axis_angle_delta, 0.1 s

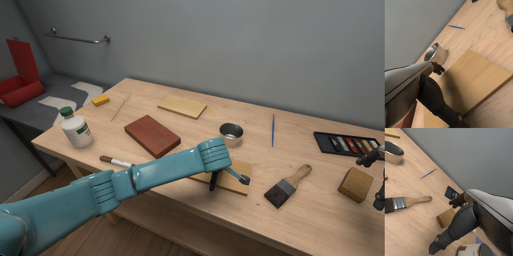R 500 -261 164, 0 0 -100, 100 0 0, 96, tips 15 -12 123, 21 106 124, 4 106 125. L 505 90 16, 0 8 -100, -100 -3 0, 96, tips 15 28 114, 21 -123 112, 4 -124 113. Base. Head 22 41. Camera 132 31 531, 70 28 -66, 37 -93 0

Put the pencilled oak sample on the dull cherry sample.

right thumb: 0.0 0.0 0.0
left position: 0.0 0.0 -1.2; rotation: -0.49 -0.80 -0.34 0.1; thumb: 0.0 0.1 -0.1; index: 0.1 0.2 0.1; middle: 0.0 0.1 0.0
base: 0.0 0.0 0.0
